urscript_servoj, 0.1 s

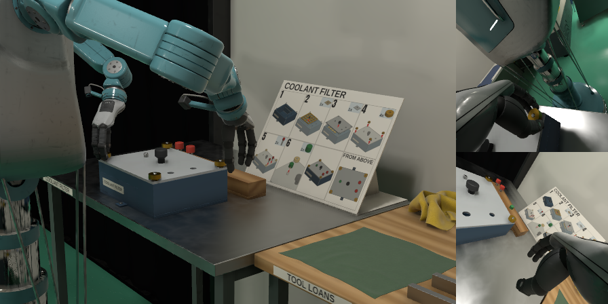R joints 42 72 -64 120 47 -44 32, 416 -284 147, 0 0 -100, 91 41 0, 49, tips 16 15 124, 23 79 125, 6 79 125. L joints 85 39 -118 104 117 -50 -88, 303 129 106, 0 0 -100, 69 73 0, 21, tips 16 -29 124, 24 -64 125, 6 -66 125. Torso joints 417. Base. Camera -445 -1349 511, 60 76 -24, 79 -62 0
servoj([0.7345, 1.2579, -1.1129, 2.0894, 0.8146, -0.7716, 0.5660]) # right
rq_move(126) # right
set_thumb([0.016, 0.015, 0.124]) # right
set_index([0.023, 0.079, 0.125]) # right
set_middle([0.006, 0.079, 0.125]) # right
servoj([1.4801, 0.6757, -2.0616, 1.8226, 2.0505, -0.8708, -1.5313]) # left
rq_move(199) # left
set_thumb([0.016, -0.029, 0.124]) # left
set_index([0.024, -0.064, 0.125]) # left
set_middle([0.006, -0.066, 0.125]) # left
set_torso([0.417])
set_base([0.000, 0.000, 0.0000])

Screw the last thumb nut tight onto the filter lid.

servoj([0.7330, 1.2571, -1.1140, 2.0859, 0.8149, -0.7678, 0.5642]) # right
set_thumb([0.016, 0.016, 0.124]) # right
servoj([1.4723, 0.6176, -2.0417, 1.7707, 2.0671, -0.9771, -1.6543]) # left
rq_move(239) # left
set_thumb([0.015, -0.048, 0.118]) # left
set_index([0.022, -0.057, 0.123]) # left
set_middle([0.006, -0.056, 0.121]) # left
set_base([0.000, 0.000, -0.0001])
